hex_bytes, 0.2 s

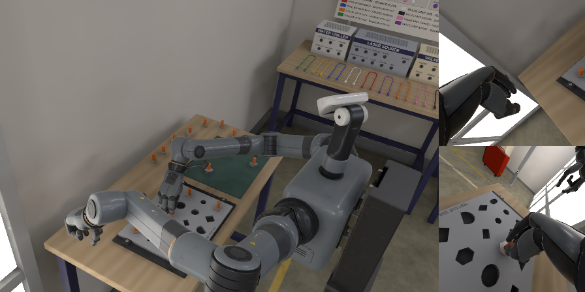R -64 995 993, 0 100 -4, -36 -4 -93, 7, tips 17 34 123, 25 58 124, 6 57 124, -13 42 57. L -271 856 723, 0 100 0, 83 0 -56, 23, tips 17 -27 124, 25 -66 125, 6 -66 124, -13 -40 66. Base. Camera 1043, 6 58 81, 99 -10 0

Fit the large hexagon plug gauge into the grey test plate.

8008027D6800800800E1D8007EB80380181B80180081C801800800800800800800800800800C3E800800800800800800800800800800800800800800800
